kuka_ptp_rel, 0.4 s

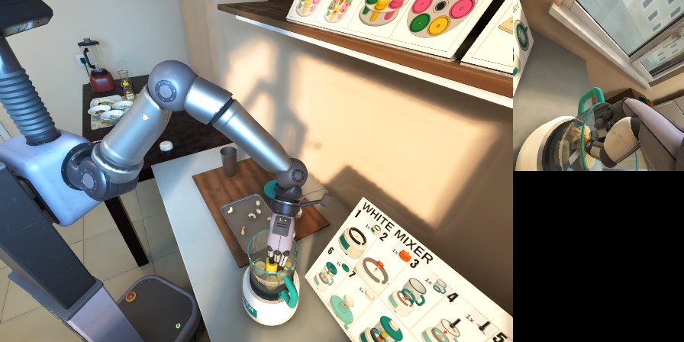R joints 158 31 -65 97 147 60 -58, 134 -580 199, 0 0 -100, -99 -16 0, 1, tips 15 28 91, 16 46 91, 6 38 53, -8 36 48. Torso joints 755. Base. Camera -191 -677 726, 70 35 -62, 44 -90 -1

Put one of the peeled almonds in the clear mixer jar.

PTP_REL {A1 3.24, A2 -7.27, A3 -0.31, A4 1.85, A5 1.30, A6 5.13, A7 -3.24}
GRIP(14.7)
SET_thumb({thumb_x 0.0, thumb_y -7.7, thumb_z 1.1})
SET_index({index_x -1.1, index_y 11.8, index_z 1.0})
SET_middle({middle_x 0.0, middle_y -1.0, middle_z 6.1})
SET_ring({ring_x 0.0, ring_y -0.5, ring_z 4.7})
